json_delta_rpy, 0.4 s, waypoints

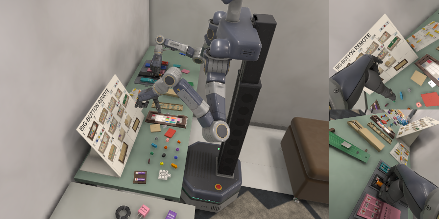R 465 -277 29, 0 -1 -100, 1 100 -1, 2, tips 18 35 106, 19 59 108, 6 44 74, -10 40 66, -21 39 59. L 389 328 204, 1 0 -100, -99 10 -1, 72, tips 15 12 123, 15 -106 124, 6 -44 74, -10 -40 66, -22 -39 60. Base. Camera 164 1177 915, 13 -76 -63, -98 -19 3

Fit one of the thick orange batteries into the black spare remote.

{"right": {"position": {"x": -0.3, "y": -0.3, "z": -1.9}, "grip": 0.00, "thumb": {"thumb_x": -0.5, "thumb_y": 2.9, "thumb_z": 0.0}, "index": {"index_x": 0.5, "index_y": -7.3, "index_z": 0.1}, "middle": {"middle_x": 0.0, "middle_y": 0.2, "middle_z": -0.1}, "ring": {"ring_x": -0.1, "ring_y": 0.0, "ring_z": 0.5}, "little": {"little_x": 0.3, "little_y": -0.1, "little_z": 0.2}}, "left": {"position": {"x": 0.1, "y": 0.0, "z": 0.0}, "rotation": {"roll": -0.1, "pitch": 0.0, "yaw": 0.0}, "thumb": {"thumb_x": 0.1, "thumb_y": 0.0, "thumb_z": 0.2}, "index": {"index_x": -0.3, "index_y": -0.6, "index_z": -0.2}, "middle": {"middle_x": 0.0, "middle_y": 0.0, "middle_z": -0.1}, "ring": {"ring_x": -0.1, "ring_y": -0.1, "ring_z": 0.0}, "little": {"little_x": 0.3, "little_y": 0.0, "little_z": -0.2}}, "base": {"forward": -0.1, "left": 0.0, "turn_left": 0.0}}
